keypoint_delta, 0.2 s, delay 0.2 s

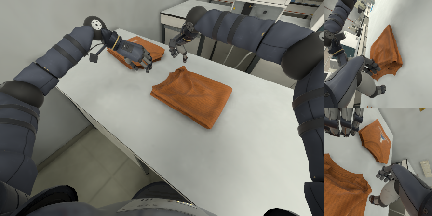R 88 334 584, 26 95 18, -63 3 77, 55, tips 15 12 124, 21 82 125, 4 82 125, -13 82 122, -27 84 110. L -94 342 498, 24 92 32, -93 12 35, 43, tips 15 -18 125, 21 -76 125, 4 -76 125, -13 -76 122, -28 -79 109. Base. Head 5 52. Camera 457, 0 79 62, 100 0 0

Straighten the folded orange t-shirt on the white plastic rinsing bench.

R501521524518493507509496512t500500500i500500500m500500500r500500500l500499500 L522521475511501503515496490t500500500i500500500m500500500r500500500l500500500 E499500
